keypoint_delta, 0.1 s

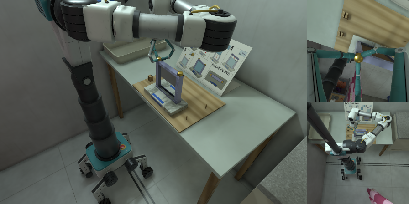R 19 495 826, 0 100 0, 43 0 -90, 19, tips 0 -14 166, 16 8 167, -14 8 167. Base. Camera 1530, -1 69 73, 100 2 0

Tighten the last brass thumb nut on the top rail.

R502499498521500491479500514t500512493i480493489m517491490 B500500500
